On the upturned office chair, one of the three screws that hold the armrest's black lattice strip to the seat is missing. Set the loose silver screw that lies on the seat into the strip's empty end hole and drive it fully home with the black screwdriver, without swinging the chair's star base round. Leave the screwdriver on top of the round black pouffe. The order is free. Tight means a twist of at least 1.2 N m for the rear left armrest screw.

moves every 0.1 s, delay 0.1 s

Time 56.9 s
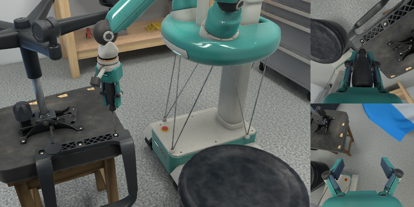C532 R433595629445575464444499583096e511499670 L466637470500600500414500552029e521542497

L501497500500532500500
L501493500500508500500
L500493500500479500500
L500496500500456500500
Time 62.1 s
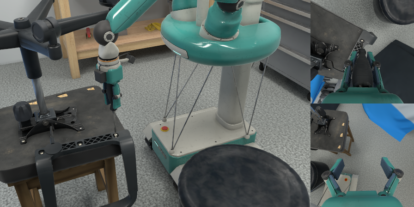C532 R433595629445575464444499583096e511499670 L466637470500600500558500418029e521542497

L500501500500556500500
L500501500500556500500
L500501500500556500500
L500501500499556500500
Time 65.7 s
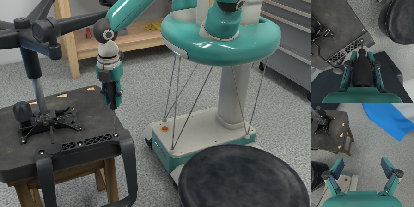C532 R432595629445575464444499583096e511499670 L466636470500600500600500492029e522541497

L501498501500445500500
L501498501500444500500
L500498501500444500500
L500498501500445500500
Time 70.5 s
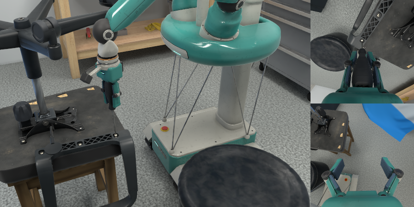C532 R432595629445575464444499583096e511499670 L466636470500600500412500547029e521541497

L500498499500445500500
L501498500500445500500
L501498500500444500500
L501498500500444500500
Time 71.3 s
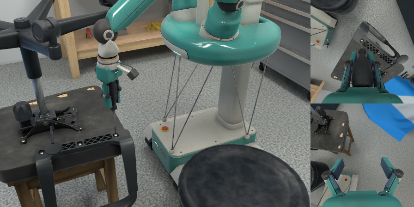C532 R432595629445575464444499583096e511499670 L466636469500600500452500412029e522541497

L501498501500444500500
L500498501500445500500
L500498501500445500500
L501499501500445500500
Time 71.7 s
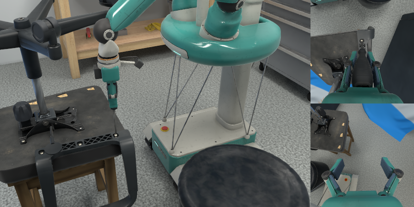C532 R432595629445575464444499583096e511499670 L466636470500600500543500410029e521541497

L501499501500444500500
L501498500500444500500
L500498500500445500500
L500498501500445501500
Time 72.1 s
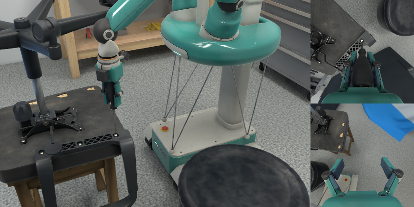C532 R432595629445575464444499583096e511499670 L466636470500600500596500471029e521541497

L500499501500444501500
L500498501500444500500
L501498501500445500500
L500498501500445500500
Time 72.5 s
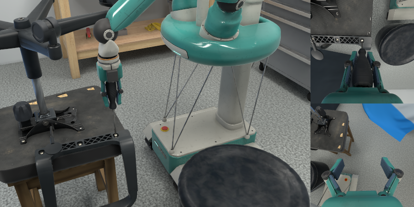C532 R432595629445575464444499583096e511499670 L466636470500600500585500552029e522541497

L500498500500445500500
L500499500500445500500
L499499500500444500500
L499498500499448500500
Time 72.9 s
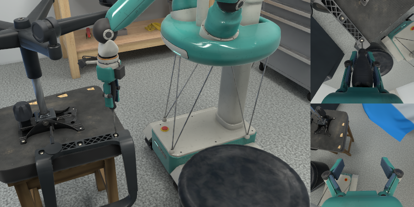C532 R432595629445575464444499583096e511499670 L466636470500600500519500598029e521541497

L500498500499468500500
L500498500500489500500
L501498500500498500500
hold
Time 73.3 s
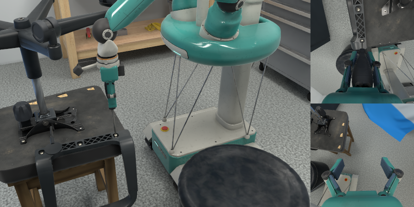C532 R432595629445575464444499583096e511499670 L466636470500600500480500598029e521541498

hold
L500503501
L500507501500504501500
L501505500500523500500
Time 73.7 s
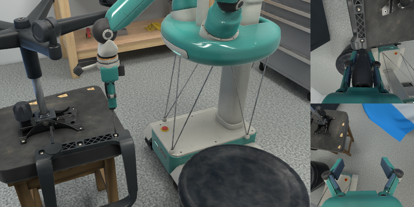C532 R433595629445575464444499583096e511499670 L466638470500600500480500598029e521542497

L501501500500544500500
L502501500500554500500
L502501500500556500500
L501501500500556500500
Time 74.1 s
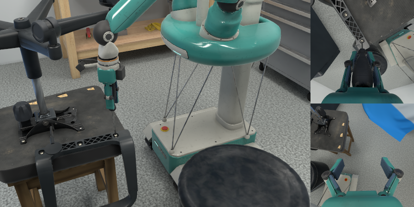C532 R433595629445575464444499583096e511499670 L466638470500600500543500590029e521542497

L501501500500556499500
L501501500500556499500
L501501500500556500500
L501501499500556500500
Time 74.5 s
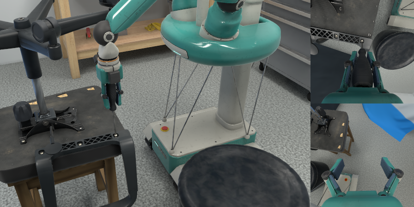C532 R433595629445575464444499583096e511499670 L466638470500600500596500529029e521542497

L501501499499556500500
L501501500499556500500
L501501500499556500500
L500501499500556499500
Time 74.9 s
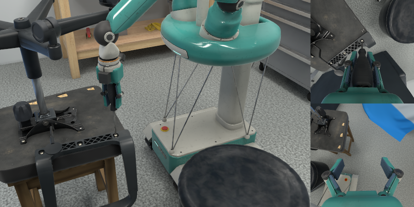C532 R433595629445575464444499583096e511499670 L466638470500600500586500449029e521542497

L500501499500557499500
L500501500499557500500
L501501500499556500500
L500501500500556500500
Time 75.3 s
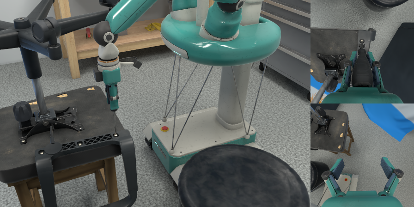C532 R433595629445575464444499583096e511499670 L466638469500600500519500402029e521542497

L500501500500556500500
L500501500499556500500
L500501500499556500500
L500501500500556499500
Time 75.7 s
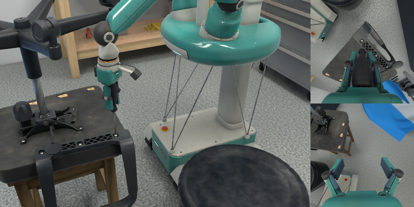C532 R433595629445575464444499583096e511499670 L466638469500600500449500414029e521542497

L500501501500556499500
L500501501499556500500
L501501501499556500500
L501501500500556500500
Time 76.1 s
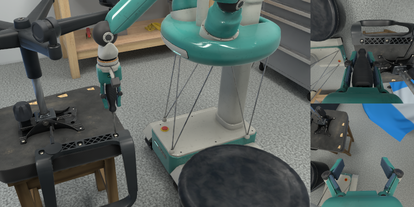C532 R433595629445575464444499583096e511499670 L466638470500600500400500491029e521542497

L501501500500556500500
L501501501499556500500
L501501501499552500500
L500497500499533499500
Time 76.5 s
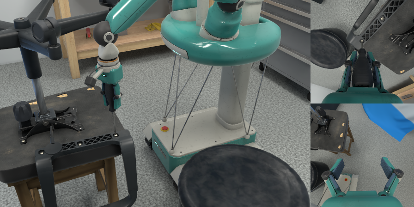C532 R433595629445575464444499583096e511499670 L466638470499600500420499560029e521542497

L500494500500508499500
L500493500500479500500
L500495500500456500500
L500498500500447500500
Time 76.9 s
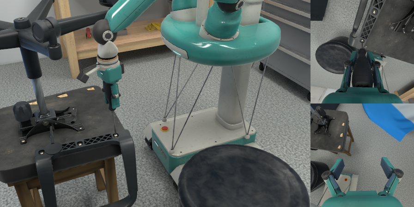C532 R432595629445575464444499583096e511499670 L466637470500600500423500564029e521541497

L500499500500445500500
L501498499499445500500
L501498499499445500500
L501498500500445501500
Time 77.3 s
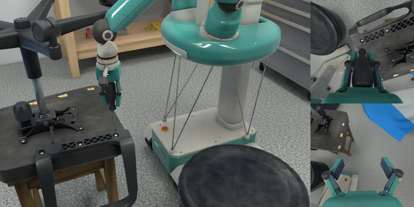C532 R432595629445575464444499583096e511499670 L466637469500600500401500487029e521541497

L501499500500444501500
L501498500500444500500
L501498500500445500500
L501498500500445500500
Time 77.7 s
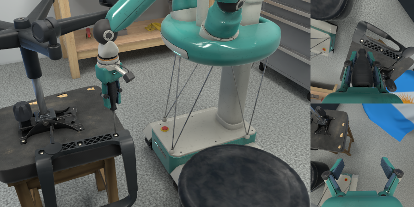C532 R432595629445575464444499583096e511499670 L466637469500600500444500417029e521541497

L501498500500445500500
L501498501500444500500
L501499501500444500500
L501499501500445500500
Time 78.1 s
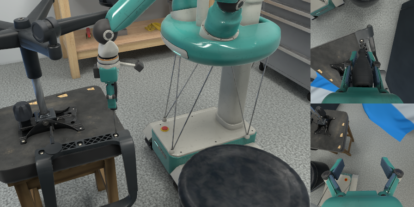C532 R432595629445575464444499583096e511499670 L466637469500600500524500403029e521541497

L501498500500445501500
L500498501500445501500
L500498501500444500500
L501499501500444500500
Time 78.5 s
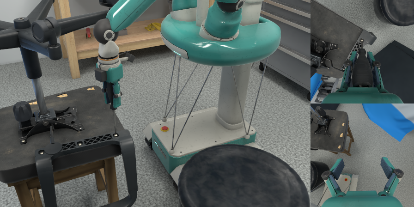C532 R433595629445575464444499583096e511499670 L466637470500600500588500452029e521541497

L501499501500445500500
L500498501500445500500
L500498501500445500500
L500498501500444500500
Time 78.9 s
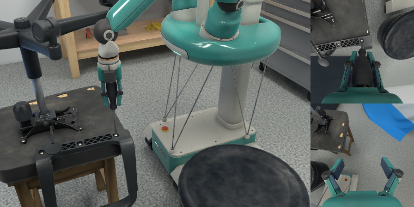C532 R433595629445575464444499583096e511499670 L466637470500600500597500523029e521541497

L500498500500444501500
L500498500500445501500
L500498500500445500500
L500499501500445500500
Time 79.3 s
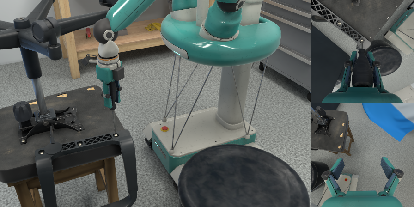C532 R432595629445575464444499583096e511499670 L466637470500600500539500592029e521541497

L499499501500448500500
L500498500500467500500
hold
hold
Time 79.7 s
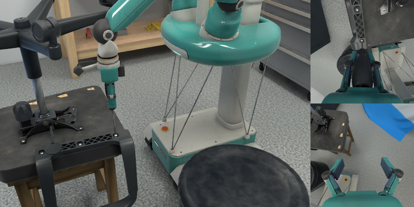C532 R432595629445575464444499583096e511499670 L466637470500600500480500598029e521541497

hold
L500503500
L501506500500503500500
L501504500500523500500
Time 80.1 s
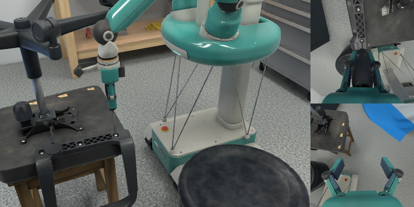C532 R432595629445575464444499583096e511499670 L466638470500600500482500598029e521542497

L501501500499544500500
L501501500499554500500
L501501500500556500500
L501502500500556500500
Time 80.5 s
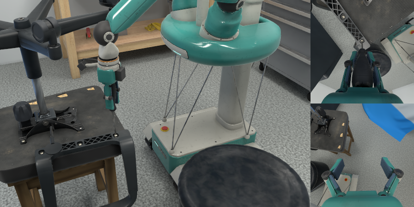C532 R433595629445575464444499583096e511499670 L466638470500600500552500585029e521542497

L501502500500556500500
L501501500500556500500
L501501499500556500500
L501501500499556500500
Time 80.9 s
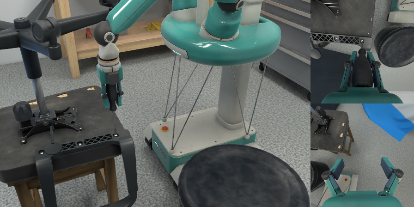C532 R433595629445575464444499583096e511499670 L466638470500600501598500519029e521542497

L500501500499556500500
L500501500499556499500
L500502499500556499500
L500501499500556500500
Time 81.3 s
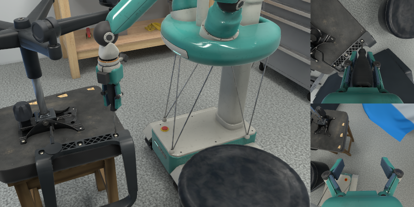C532 R433595629445575464444499583096e511499670 L466638470500600500580500440029e521542497

L501501500499556500500
L500501500499556500500
L500501500500556500500
L500502500500556500500
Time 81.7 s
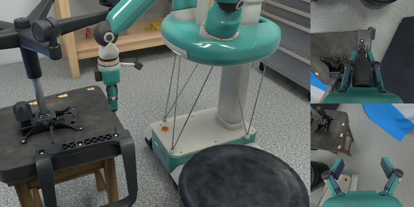C532 R433595629445575464444499583096e511499670 L466638469500600500509500400029e521542497

L500502500499556500500
L500501501499556500500
L500501500500557500500
L500501500500557500500
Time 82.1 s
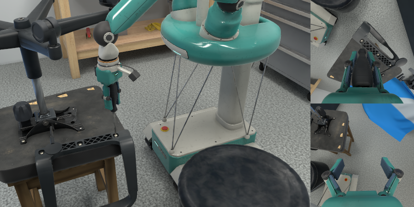C532 R433595629445575464444499583096e511499670 L466638470500600500440500420029e521542497

L500502501499556500500
L501502501499556500500
L501501500500556500500
L501501500500556499500
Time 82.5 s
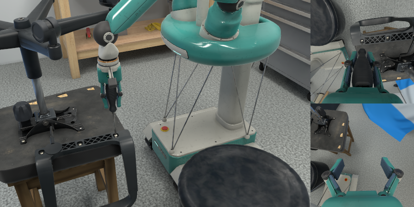C532 R433595629445575464444499583096e511499670 L466638470500600501400500501029e521542497

L500501501499556499500
L501501501499556500500
L501501500500552500500
L501497500500533500500
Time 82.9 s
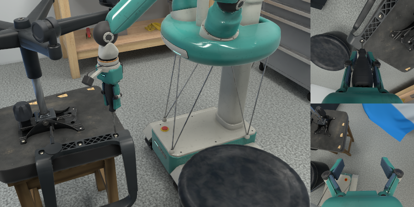C532 R433595629445575464444499583096e511499670 L466638470500600500432500573029e521542497

L501494500500509500500
L500493500500479500500
L500496500500456500500
L500498500500447500500
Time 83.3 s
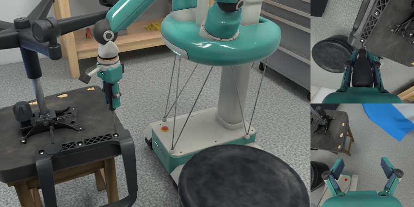C532 R433595629445575464444499583096e511499670 L466637470500600500423500564029e521541497

L500498500500445500500
L500498500500445500500
L501498500500445500500
L501499500500445500500
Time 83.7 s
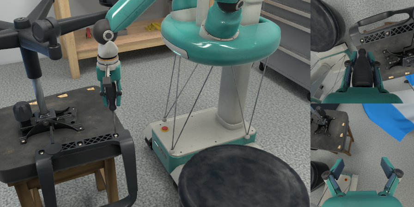C532 R432595629445575464444499583096e511499670 L466637470500600500403500477029e521541497

L501499500500444500500
L500498500500444500500
L500498500500445500500
L501498500500445500500
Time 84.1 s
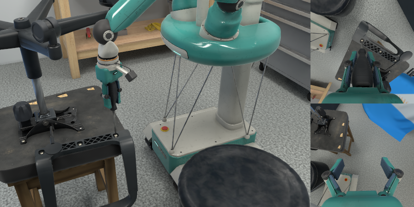C532 R432595629445575464444499583096e511499670 L466637469500600500452500412029e521541497

L501499500500445500500
L501498500500444500500
L501498500500444500500
L501498500500445500500
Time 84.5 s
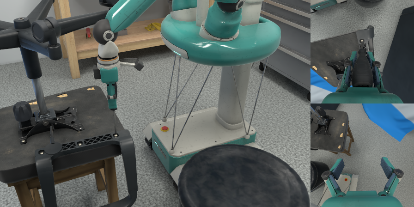C532 R432595629445575464444499583096e511499670 L466637469500600500534500406029e521541497

L501499501500445500500
L500499501500444500500
L500498501500444500500
L501498500500445500500
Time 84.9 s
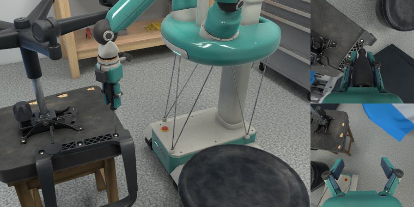C532 R432595629445575464444499583096e511499670 L466637470500600500592500462029e521541497

L501498500500445501500
L500498501500445501500
L500498501500445500500
L500498501500444500500
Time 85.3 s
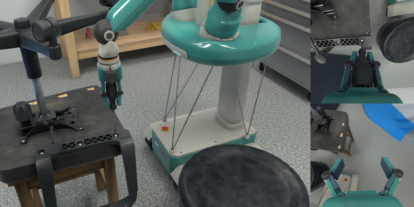C532 R432595629445575464444499583096e511499670 L466637470500600500591500542029e521541497

L501499501500444500500
L501498501500445500500
L500498500500445500500
L499498500500445500500
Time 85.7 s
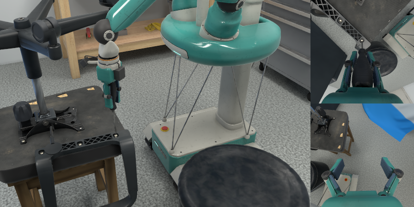C532 R432595629445575464444499583096e511499670 L466637470500600500529500596029e521541497

L500499500500448500500
L500498500500467500500
hold
hold
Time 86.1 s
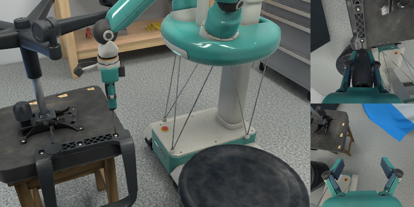C532 R432595629445575464444499583096e511499670 L466637470500600500480500598029e521541497

hold
L501503501
L501507501500503500500
L501505500500523500500
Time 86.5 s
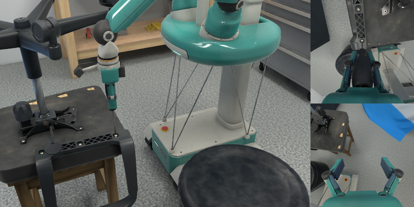C532 R433595629445575464444499583096e511499670 L466638470500600500482500598029e521542497

L501502500500544500500
L501502500500554500500
L501502500500556500500
L501502500500556500500
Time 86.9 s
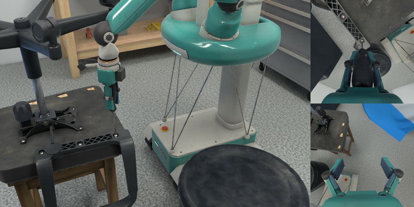C532 R433595629445575464444499583096e511499670 L466638470500600500552500585029e521542497

L501502500500556500500
L501502500500556500500
L501502500500556500500
L500502500500556500500
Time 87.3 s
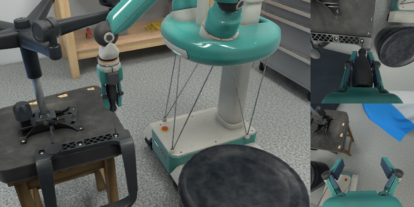C532 R433595629445575464444499583096e511499670 L466638470500600500596500529029e521542497

L500502500500556500500
L500502500500556500500
L501502500500556500500
L500502500500556500500
